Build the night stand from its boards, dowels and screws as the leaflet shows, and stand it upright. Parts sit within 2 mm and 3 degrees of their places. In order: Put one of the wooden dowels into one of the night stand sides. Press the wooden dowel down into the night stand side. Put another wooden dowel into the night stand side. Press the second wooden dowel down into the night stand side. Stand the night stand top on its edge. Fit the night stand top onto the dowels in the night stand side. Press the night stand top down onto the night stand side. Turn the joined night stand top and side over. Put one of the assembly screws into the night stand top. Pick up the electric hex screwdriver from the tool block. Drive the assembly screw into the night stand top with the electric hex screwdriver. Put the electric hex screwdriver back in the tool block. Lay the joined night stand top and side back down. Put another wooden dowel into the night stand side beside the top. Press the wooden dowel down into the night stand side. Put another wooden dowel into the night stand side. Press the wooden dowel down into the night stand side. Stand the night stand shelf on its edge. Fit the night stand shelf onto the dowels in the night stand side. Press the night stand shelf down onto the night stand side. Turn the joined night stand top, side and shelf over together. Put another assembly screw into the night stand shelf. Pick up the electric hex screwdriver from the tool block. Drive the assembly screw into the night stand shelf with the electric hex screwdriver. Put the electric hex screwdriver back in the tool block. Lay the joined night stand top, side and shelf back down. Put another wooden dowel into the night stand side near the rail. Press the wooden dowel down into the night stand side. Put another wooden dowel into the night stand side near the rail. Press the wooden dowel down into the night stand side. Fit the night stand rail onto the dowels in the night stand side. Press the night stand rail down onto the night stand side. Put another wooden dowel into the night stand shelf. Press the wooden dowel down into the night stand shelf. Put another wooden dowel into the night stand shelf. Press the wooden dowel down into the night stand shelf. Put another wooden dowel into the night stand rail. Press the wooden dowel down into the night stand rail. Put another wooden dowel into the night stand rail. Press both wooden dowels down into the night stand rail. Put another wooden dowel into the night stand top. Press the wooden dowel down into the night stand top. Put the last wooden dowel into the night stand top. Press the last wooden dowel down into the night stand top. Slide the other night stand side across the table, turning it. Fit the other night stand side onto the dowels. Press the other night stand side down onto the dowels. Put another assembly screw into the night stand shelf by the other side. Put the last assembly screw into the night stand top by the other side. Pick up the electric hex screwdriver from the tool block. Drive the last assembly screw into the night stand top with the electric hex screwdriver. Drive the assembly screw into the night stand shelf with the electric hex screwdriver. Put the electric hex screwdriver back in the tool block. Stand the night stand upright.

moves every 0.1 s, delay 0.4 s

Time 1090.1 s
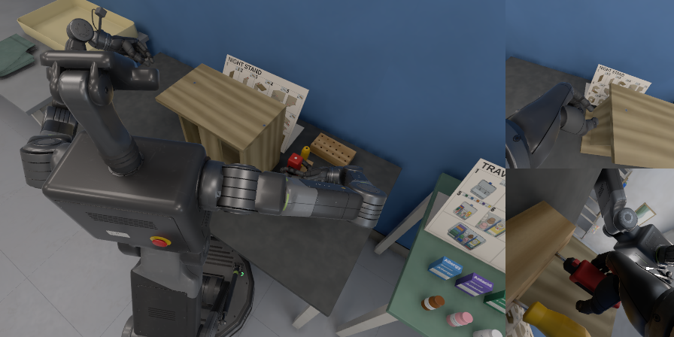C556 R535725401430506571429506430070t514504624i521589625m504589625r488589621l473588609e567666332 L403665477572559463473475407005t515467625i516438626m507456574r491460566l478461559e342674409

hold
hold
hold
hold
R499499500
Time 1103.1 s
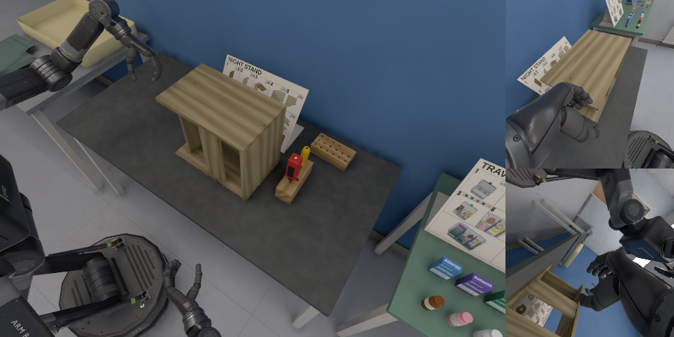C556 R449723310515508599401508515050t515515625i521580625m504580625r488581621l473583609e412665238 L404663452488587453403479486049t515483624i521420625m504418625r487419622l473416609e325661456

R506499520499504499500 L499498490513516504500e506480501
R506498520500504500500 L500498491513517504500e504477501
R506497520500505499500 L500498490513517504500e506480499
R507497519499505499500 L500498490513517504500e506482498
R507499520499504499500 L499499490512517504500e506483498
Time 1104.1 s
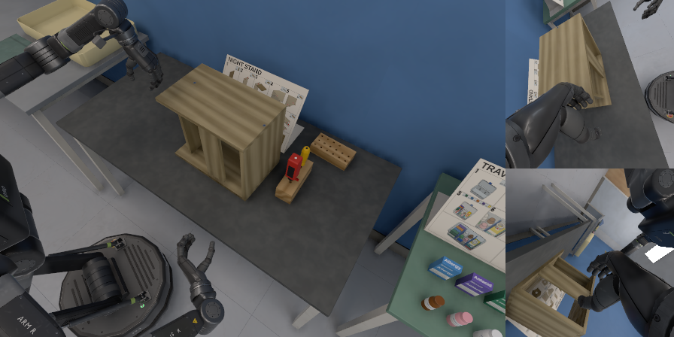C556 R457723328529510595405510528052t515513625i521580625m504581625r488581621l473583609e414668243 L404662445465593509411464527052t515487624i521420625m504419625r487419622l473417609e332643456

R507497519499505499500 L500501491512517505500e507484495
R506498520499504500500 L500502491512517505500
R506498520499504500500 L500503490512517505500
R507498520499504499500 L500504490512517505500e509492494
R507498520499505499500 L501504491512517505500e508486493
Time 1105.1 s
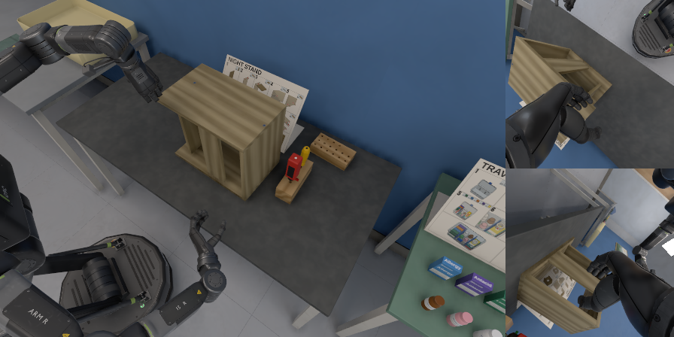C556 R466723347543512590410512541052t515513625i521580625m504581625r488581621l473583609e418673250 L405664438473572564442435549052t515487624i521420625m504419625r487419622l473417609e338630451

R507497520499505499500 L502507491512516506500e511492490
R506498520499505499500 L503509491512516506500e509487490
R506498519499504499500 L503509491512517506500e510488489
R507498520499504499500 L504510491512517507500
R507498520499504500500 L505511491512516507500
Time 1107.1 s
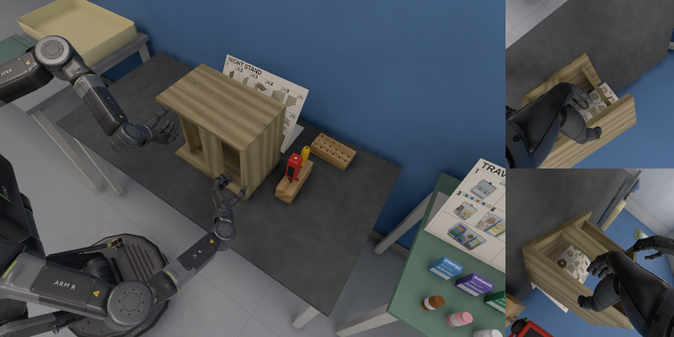C556 R483723380559514579420515557052t515513625i521580625m504581625r488581621l473583609e426679277 L425682423545501589514401494052t515487624i521420625m504419625r487419622l473417609e361628428

hold
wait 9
R502498504 L502499505
R505498509 L505499510500499500500
R509498515 L509499516
R512499518 L512499519
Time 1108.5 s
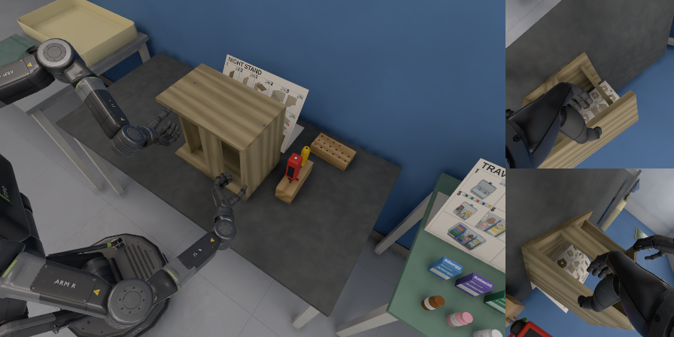C556 R483722381559514579420516557052t515513625i521580625m504581625r488581621l473583609e426679277 L426683423547500588514401493052t515487624i521420625m504419625r487419622l473417609e361630428

R512498518 L512499519
R511498517 L511499517
R510498516 L509499515
R509498514 L508499513
R507498512499500500500 L506499511
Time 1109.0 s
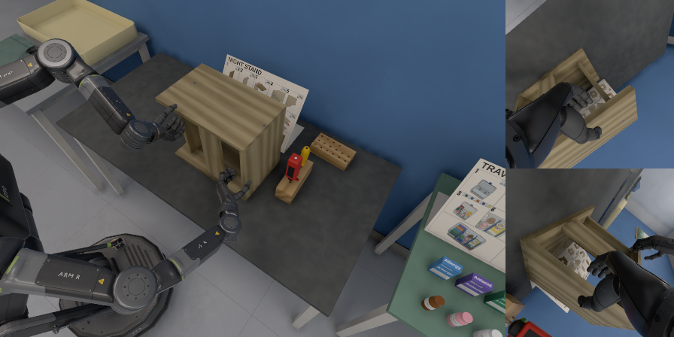C556 R487722386559514579420516557052t515513625i521580625m504581625r488581621l473583609e427679284 L430682429546500589514401493052t515487624i521420625m504419625r487419622l473417609e361630428

R504498508 L505499508
R501498505 L502499505
R500498501500500500500
R499499500
hold
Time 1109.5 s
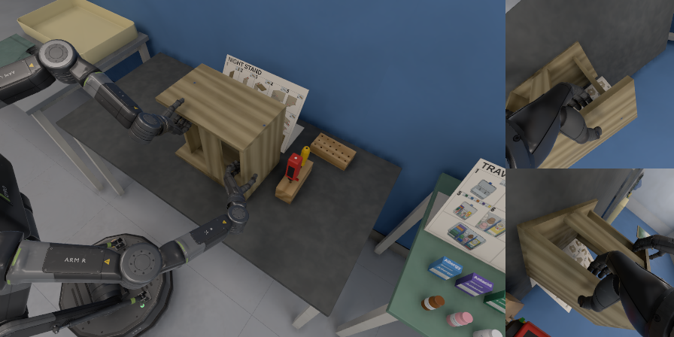C556 R492722393559515579419516557052t515513625i521580625m504581625r488581621l473583609e427679297 L435683436546500589514401493052t515487624i521420625m504419625r487419622l473417609e360631429

hold
Rt500505500i500495500m500495500r500495500l500494500 Lt500495500i500505500m500505500r500505500l500504500
hold
Rt500505500i500495500m500495500r500495500l500494500 Lt500495500i500505500m500505500r500505500l500504500
Rt500505500i501495500m500495500r500496500l500494500 Lt500496500i500505500m500505500r500506500l500504500
Ri501495500m500495500r500495500l500494500 Lt500496500i500505500m500505500r500506500l500504500
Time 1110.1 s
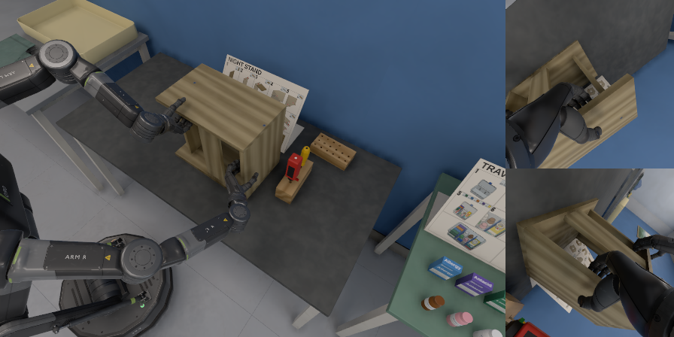C556 R493722394559515579419515557052t515513625i521580625m504581625r488581621l473583609e427678300 L436683436546500589514401493052t515487624i521420625m504419625r487419622l473417609e360632429

Rt500504500i500495500m500495500l500495500 Lt500496500i500505500m500505500r500506500l500504500
Rt500505500i500495500m500495500r500496500l500495500 Lt500496500i500505500m500505500r500506500l500504500
Rt500505500i500495500m500495500r500496500l500495500 Lt500496500i500505500m500505500r500506500l500504500
Rt500505500i500495500m500495500r500496500l500495500 Lt500496500i500505500m500505500r500506500l500505500
Rt500505500i500495500m500495500r500496500l500495500 Lt500496500i500505500m500505500r500506499l500505500
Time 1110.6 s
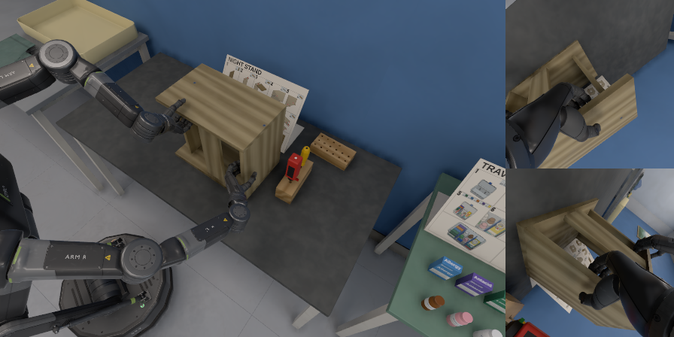C556 R493722394559515579419515557037t515520625i521572625m504572625r488574621l472573609e427678300 L436683436546500589514401493037t515480624i521428625m504428625r487428622l472424609e360632429

Rt500506500i500495500m500495500r500496500l500495500 Lt500496500i500505500m500505500r500506499l500505500
Rt500505500i500495500m500495500r500496500l500495500 Lt500495500i500505500m500505500r500506500l500506500
Rt500506500i500495500m500495500r500496500l500495500 Lt500495500i500505500m500505500r500505500l500506500
Rt500506500i500499500m500495500r500496500l500495500 Lt500495500i500500499m500505500r500505500l500506500
Rt500501499m500495500r500496500l500495500 Lt500495500i500499499m500505500r500505500l500506500
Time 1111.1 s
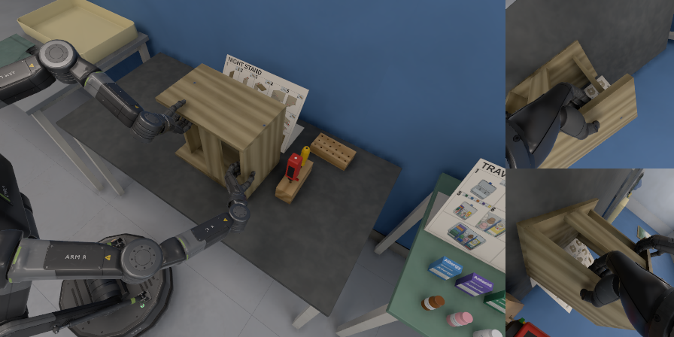C556 R493722394559515579419515557022t515527625i521564625m504565625r488568621l472565609e427678300 L436683436546500589514401493024t515474624i521436625m504435625r487437622l472431609e360632429

Rt501512496i499492497m500498498r500493500 Lt500491497i500507498m500502499r500501500l500506500
Rt503532486i499480493m500492496r500492500 Lt503471488i499519494m501507496r501505498
Rt507548472i498472487m501487493 Lt506455473i498527488m501513492r501508496
Rt508550466i498469484m501485492r500493497 Lt507451468i498529486m501515492r501509496
Rm501485492r501492496 Li498530485m501515492l501501500
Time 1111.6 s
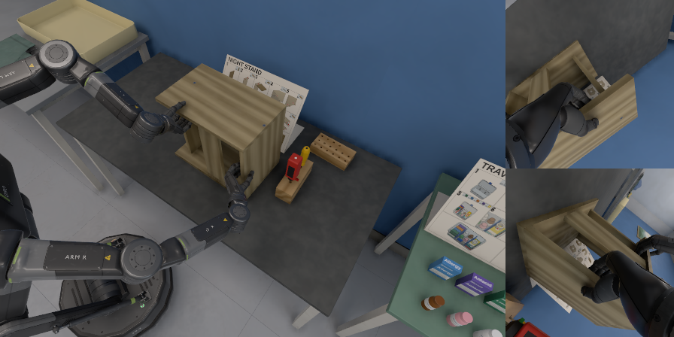C556 R493722394559515579419515557013t515532625i521562626m504559626r488561621l472557609e427678300 L436683436546500589514401493014t515468625i521438625m504442626r487445622l472440610e360632429

Rt507549467i497468484m500484492 Lr502509496
hold
Lm500516492
hold
hold
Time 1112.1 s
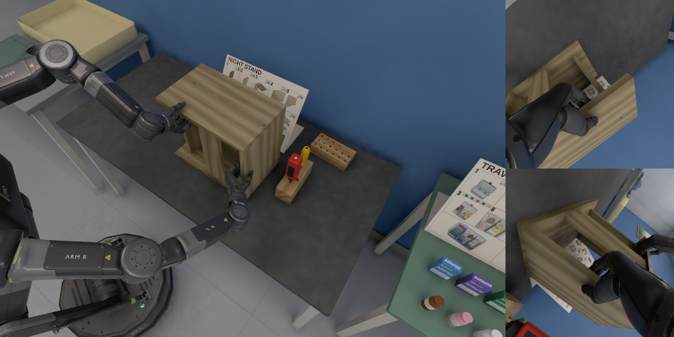C556 R493722394559515579419516557009t516535624i522560626m506558625r488556622l472556609e427678300 L436683436546500589515401493009t516465624i521440625m505442625r487445622l472445610e360632429

hold
L500498499
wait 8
Lt506453469i499531484m502515492
hold
Rt506549468
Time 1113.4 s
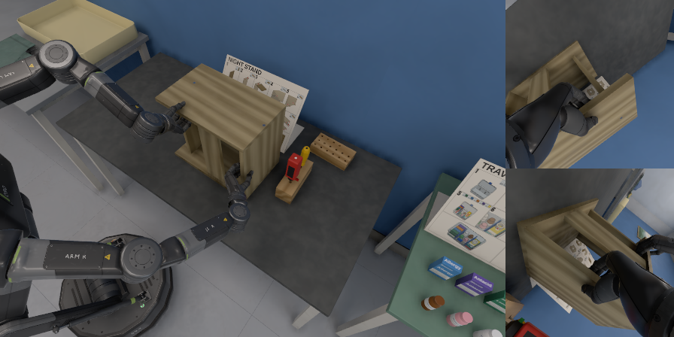C556 R493722394559515579419516557009t516535624i521560626m505558625r488556622l472556609e427678300 L436683436546500589515401493009t516465624i520440625m503442625r487445622l473445610e360632429

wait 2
R497495500500500499500 L497497501499500498500
R496490501499500498500 L494495503498500497500
R493480504498500496500 L489491507497500495500
R489467507497500494500 L482487512496500493500
R487453510496500491500e513473476 L475483518495499491500m499516492l501503499e476486527
R486443511495500490500t502548466i498468483m500485492r500494498 L470481520494499489500e471484529
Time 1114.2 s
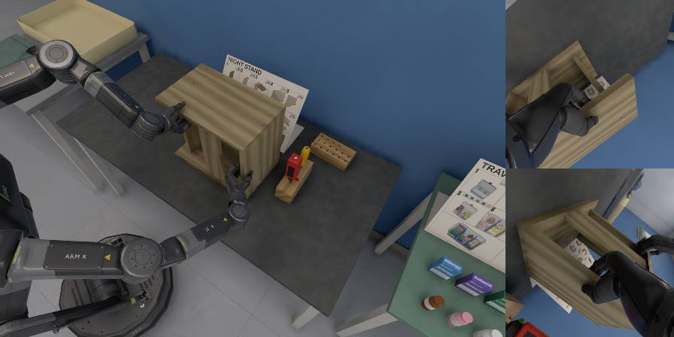C556 R493722394559515579419516557009t516535624i521560626m505558625r488556622l472556609e428678300 L436683436546500589514401493009t517465624i521440625m506442625r487445622l473445610e360632429

R485437511494500489500 L469482519493499488500e468489530
R485438509494501488500 L472485517492500487500e467495529
R487441509494501488500 L475487515492500487500t507454470r502512495
R489444509494501488500t500546468r501492497 L477491513492500487500
R490446510494501488500 L479496512492499487500
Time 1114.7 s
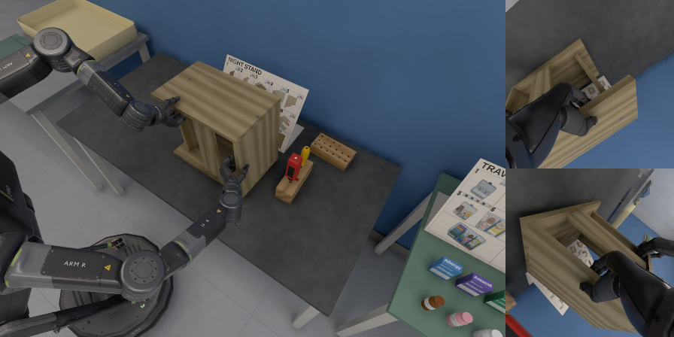C556 R488712397560516579421529554008t522537624i521562626m505559625r488555621l472555609e432670289 L429680442546503589505400501009t515465623i521440626m505441625r487443622l472445610e351627439

R489448509494501488500 L481500512491499487500
R489450509494501488500 L483504511491500487500
R489451510494501487500 L484506510491500487500t507451469i498528486m500514493r501510495
R489453510494501487500 L486510509491500487500
R488456510494501488500 L487512508491500487500
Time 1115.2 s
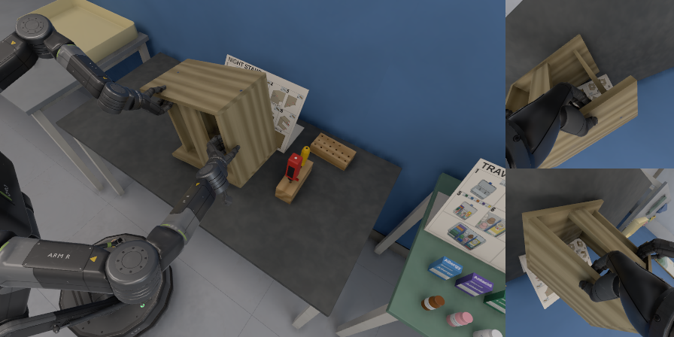C556 R481691402562516577428550548007t525540623i521564627m506561626r487556622l472555609e437646286 L418676450547506588486402514009t515466624i521441625m505442625r488444622l472445610e335626452

R487460509494502488500 L489514506491500488500
R486463509494502488500 L491515505492500488500
R488467508495502489500 L493514503493500489500
R490472506496501492500 L494512502494501491500
R492477504497501494500 L496509500495501493500
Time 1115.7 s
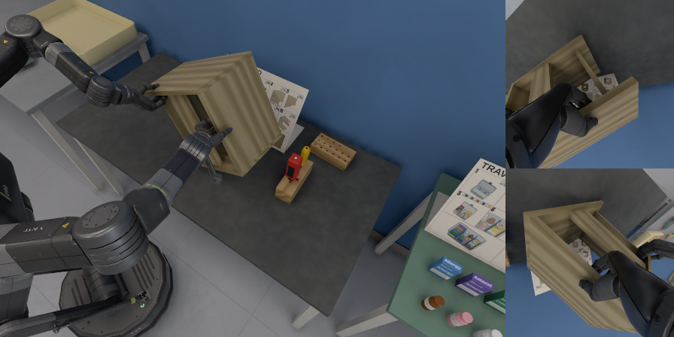C556 R476675406564514575439569539007t526541623i521565627m506561626r487557622l472555609e435618294 L411679455548509587467410528009t515467624i522443625m504443625r488445622l473446609e321631460

R492481503498501494500e488485513 L497509499495501493500
R492482503498501494500e492491509 L497509499496500494500
R494484502499502495500e495495505 L498507499497500495500
R496486501
L500500498499501498500
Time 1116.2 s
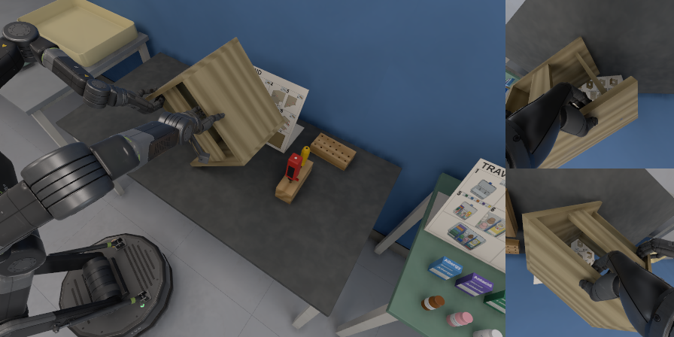C556 R470665411566512574452582530007t526542622i521565627m506562626r487557622l472556609e424596307 L408686458550512586454420538009t515467624i522442625m504443625r488445622l473446609e312638463

Rt499542469r502490496l501498499 Lt508451469i498529485
hold
hold
hold
hold
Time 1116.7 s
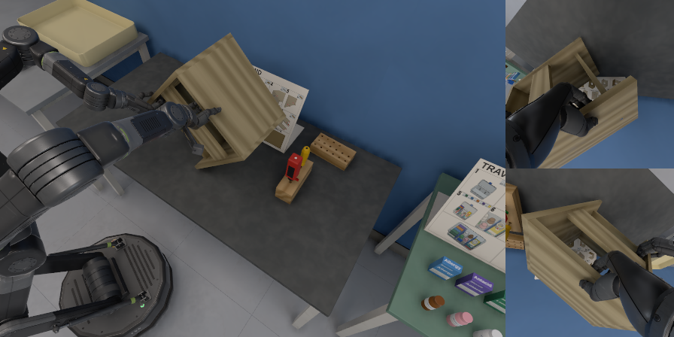C556 R468662413567510573457586527007t525542622i521565627m506562626r486558623l472556609e421593309 L407689458550512586449425541009t515467624i522442625m504443625r488445621l473446609e309641464

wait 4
R496490499500501499500e498497504 L499502498498500498500
R493487501499501496500e494494507 L498506499497500495500
R488485505497501493500e494495508 L496513500495500493500
R485485507496501492500e497499506 L496517501494501491500
R482485509495501491500e499502508 L495521501493501490500
R481487510495501490500e499503510 L496524500492501489500i499529484m501512494l501501499
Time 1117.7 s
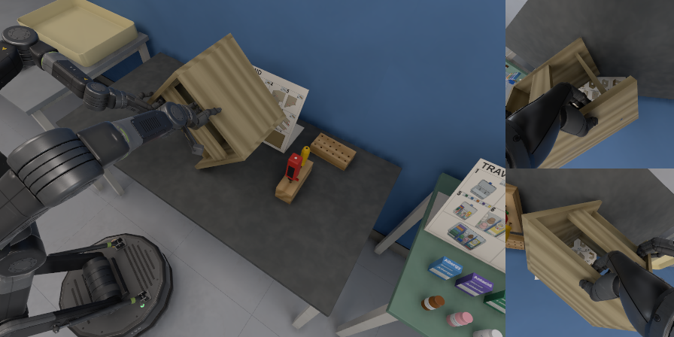C556 R468662413567511573458587526007t525542622i521565627m506562626r487558622l472555609e421593310 L407689458550513585449425542009t515467624i520442625m504443625r488445621l473446609e309641464

R480490511494501490500e499504514 L497526500492500488500
R480493511494501491500e498505516 L497526500492500488500
R478496512494501491500e497507519 L496528500493500489500
R477498513494501490500e497509521 L496529501493501489500
R477501513494501490500e497511523 L495529501493501489500
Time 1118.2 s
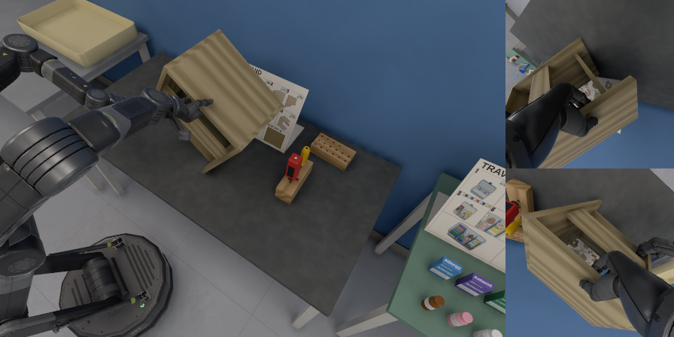C556 R461657418568508573471594517007t525542622i521565627m506562626r487558623l472555609e419592313 L406699459552514584439437549009t515467624i520442625m504443625r488445621l473446609e303649464

R478503513495501491500e497512524 L496528502493500490500
R478505512495501492500e496514524 L495527502494500491500
R479506511496501492500e496515524 L496527502494500491500
R479508511496501493500e497519524 L495526502495500491500
R480509511496501493500e497520524 L494524503495500492500m500513494
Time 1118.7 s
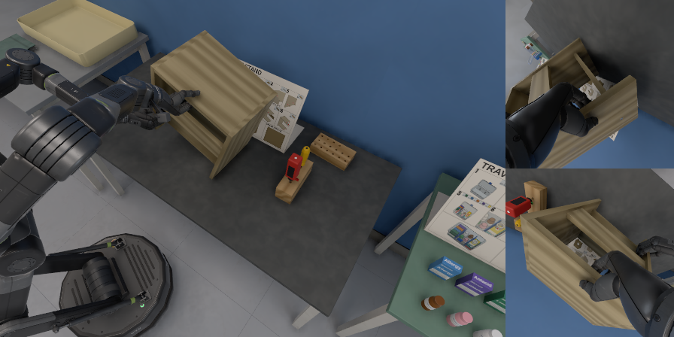C556 R451657426570505572488599505007t525541623i520565627m506562626r487558623l472556609e417595323 L404713460555515582430456556009t516467624i521442625m504443625r488445621l473446609e296661463

R482509509496501494500e498522522 L494522504496500493500t507452469i498530483l499500500
R485508507497501495500e499522519 L494519503496500494500
R488507505498501496500e500522516 L496515504497499494500
R491507503499502496500e501522513 L497513503498499495500r501508496l501501500
R494506502499502497500e499519513 L497510503498499496500
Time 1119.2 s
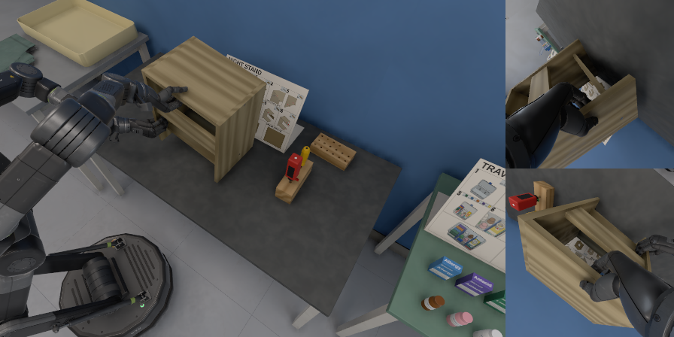C556 R440661434570502572501600495007t524541623i520564627m506562626r487559623l471556609e415602334 L402727461558516580425472560009t516466624i521442625m504443625r488445621l473446608e292672459

R495505500499501497500e500516509 L497509502498500497500
R497503499499501498500e500513507 L497506503
R499502498e500511506 L498504503500499498500
R502501496
Lt506453470i497531483l499501500
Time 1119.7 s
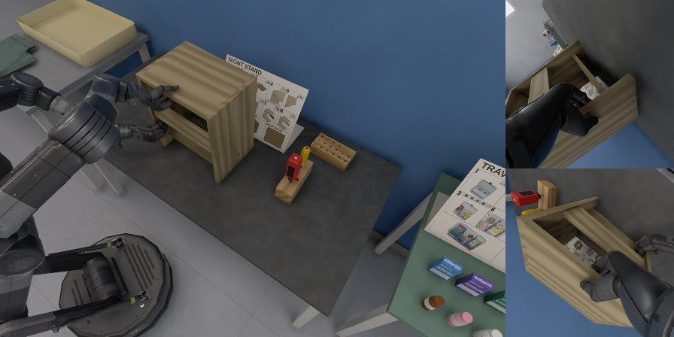C556 R432665439570501571509599490008t523540623i520564626m506562626r487559623l471556609e415611342 L400736462559517579423482561009t516466624i522441625m503443625r488445621l473447609e290679455

R503500494501501500500
hold
hold
hold
hold
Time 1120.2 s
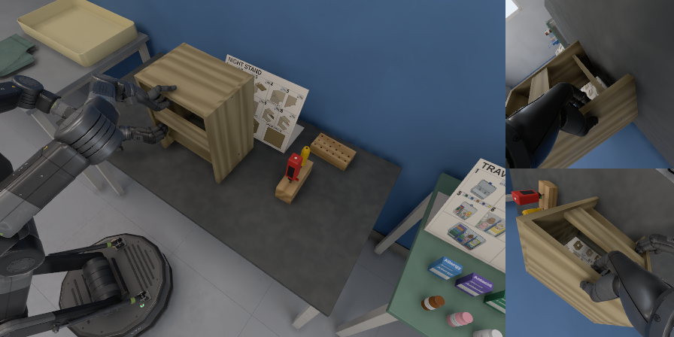C556 R430666441570500572512599488008t523540623i520564626m506562626r487559623l471556609e414614344 L399738463560516579423485562009t516466624i522441625m503443625r487445621l473447609e289681454

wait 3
R503502495t500538477i500471488m499485494r502492497l502498500 L499500502t504460478i498526487m502511495r501507497l501500500
Rt499516494i500489497m499494498r501497499l501499500 Lt501483494i499510496m501504498r500503499
Rt500499500i501500500m501500500r500501500l500501500 Lt500501500i501500500m499500500r500499500l500499500
Ri501501500m501501500 Li501499500m499499500r500499500
Rt501499500i501502500m501502500r500501500l500502500 Lt500501500i500499500m500499500r500498500l499498500
Rt501498499i500501499m500501499r500502499l500502500 Lt501502500i500499500m500498500r500498500l500497500
Rt500494500i500503499m500504499r500505499l501506500 Lt500505499i500496499m500495499r500494500l500494500
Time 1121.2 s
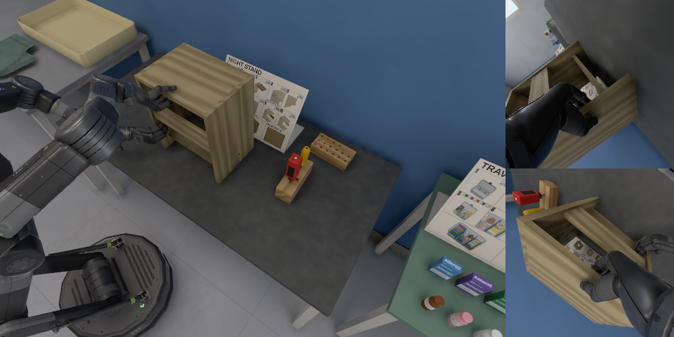C556 R430667441570500571512599488008t522539623i518564626m504562626r487559623l471556609e414615344 L400738463560516579423485562010t516466624i521440626m503443625r487445622l472446609e289681454

Rt496486500i500508499m500509499r500511499l501511500 Lt500509500i500490499m500489499r500489500l500485500
Rt494483501i501511499m499513499r501514499l501516500 Lt499512501i499483499m501485500r500484500l499485501
Rt494485501m499511500r501512499l500514500 Lt499511501i499487500m502487500r500485500l500483500
Ri501503500m499505500l501510500 Li499495500l501489500
Rm499500500l501505500
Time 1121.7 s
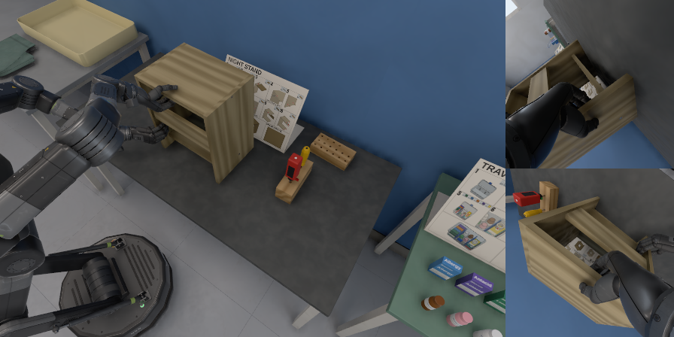C556 R431667440571499571512599489016t523536623i520567626m506566626r487563622l470560609e415615344 L400739463559516579422485561017t516470624i522437626m502439625r487441622l472443609e289681454

hold
hold
R500499498t499500500
hold
hold
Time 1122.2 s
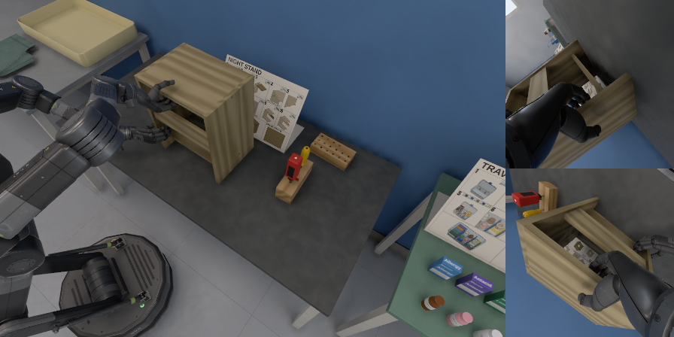C556 R431667440571500571511599489046t516516624i521577625m504578625r488578621l472579609e415615344 L399739464559516579422485561046t515484624i521422625m504423625r487422622l473421610e289681454

hold
hold
R500499497 L501498498
R501499497
hold
R500498498
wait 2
R494499491t500496500i500504500m500504500r500504500l500505500e504505498 L494498492t500504500i500496500m500496500r500496500l500495500
R488498484t500490500i500510500m500510500r500510500l500510500e509506492 L489496484t500510500i500490500m500490500r500490500l500490499
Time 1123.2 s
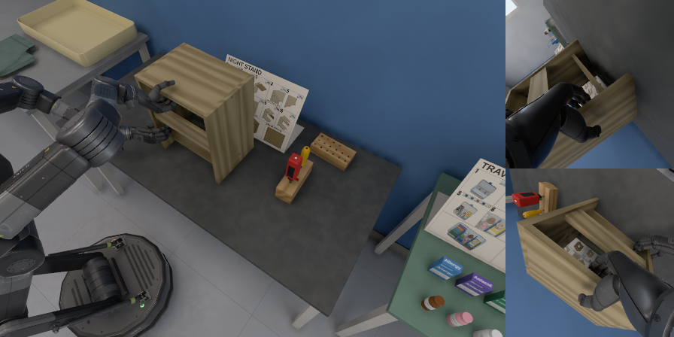C556 R431667439571500571511599489046t515516624i521577625m504577625r488578621l472579609e415615343 L400738463559516579422485561046t515484624i521423625m504422625r487422622l473421610e290681454

R481498475t500489500i500511500m500511500r500511500l501508500e510504490 L482495473t500511500i500489500m500489500r500489500l500489499
R477497470t500492500e506495490 L478493467
R474498467l500503499 L475494464
R473497466 L474494464e486499499
R474497467499500499500l500502499 L475494465
R475498468 L476494466
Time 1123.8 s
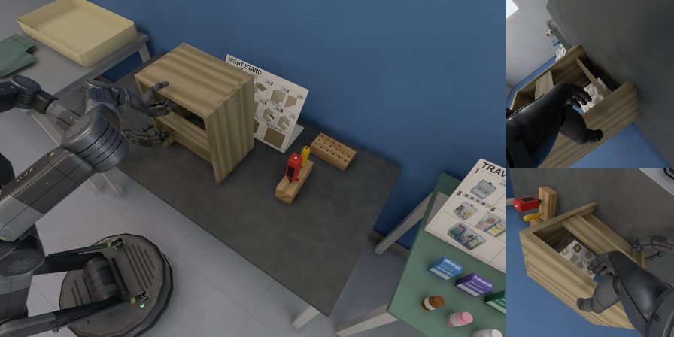C556 R426667433570500571511599488065t515507624i521587626m504587625r488588621l472589609e418616341 L395738457559516579422485561066t515493625i521412625m504412625r487412622l472409609e287681454

R480499473 L481495472
R485498480500500500500 L486496479
R492499489 L493497489
hold
L500499499500501500500
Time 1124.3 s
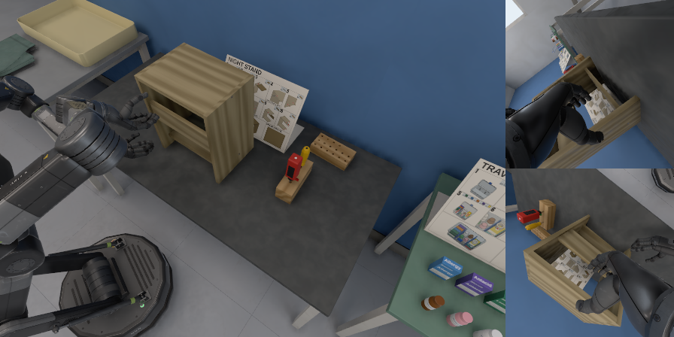C556 R413667418570500571512598488069t515504624i521589626m504589625r488590621l473588609e419612336 L383735440559516579422485561070t515495624i521411625m504411625r487410622l472408608e280681453

hold
hold
hold
hold
hold
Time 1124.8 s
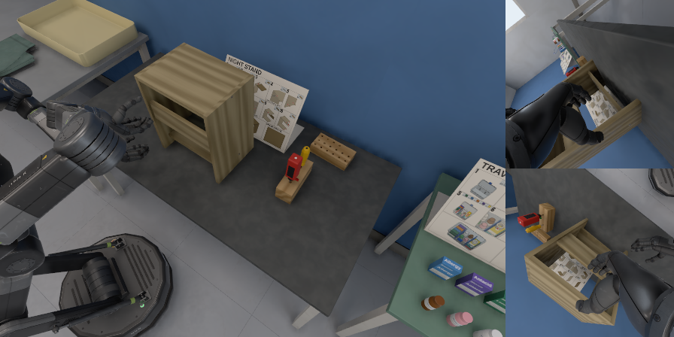C556 R410666415570500571512598488069t515504624i521589626m504589625r488590621l473588610e419611335 L380735437560516579423485562070t515495624i521411625m504411625r487410622l472408608e278682452

hold
hold
hold
hold
hold
